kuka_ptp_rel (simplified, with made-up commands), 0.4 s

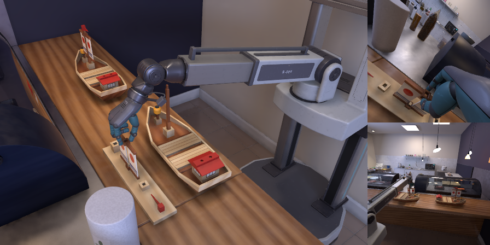R joints 10 100 227 6 -63 -9, 847 -113 138, 0 0 -100, 100 -4 0, 5, tips 15 31 122, 15 66 122, 7 37 86, -8 32 79, -18 32 70. Torso joints 554. Base. Camera 1161 624 787, -47 -65 -60, -81 59 0

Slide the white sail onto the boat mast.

GRIP(0.0)
SET_thumb({thumb_x 1.0, thumb_y 4.6, thumb_z -1.8})
SET_index({index_x 1.0, index_y -3.2, index_z 0.1})
SET_middle({middle_x 0.0, middle_y -1.0, middle_z -2.1})
SET_ring({ring_x 0.0, ring_y -1.0, ring_z -2.8})
SET_little({little_x 0.8, little_y 0.1, little_z -1.9})
